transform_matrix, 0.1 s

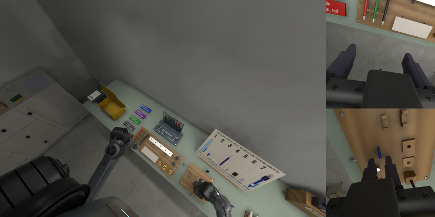R 271 -208 40, 0 0 -100, 100 -8 0, 20. L 234 314 211, 0 0 -100, 0 -100 0, 94. Base. Camera 216 37 969, 42 28 -86, 55 -84 0
right matrix: 0.081 0.997 -0.002 0.271 0.997 -0.081 -0.003 -0.208 -0.003 -0.001 -1.000 0.040; gripper: 0.020
left matrix: 1.000 0.000 0.000 0.234 0.000 -1.000 0.000 0.314 0.000 0.000 -1.000 0.211; gripper: 0.094
base: 0.000 0.000 0.000

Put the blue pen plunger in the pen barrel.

right matrix: 0.081 0.997 0.001 0.270 0.997 -0.081 -0.001 -0.208 -0.001 0.001 -1.000 0.027
left matrix: 1.000 0.000 0.000 0.234 0.000 -1.000 0.000 0.315 0.000 0.000 -1.000 0.211
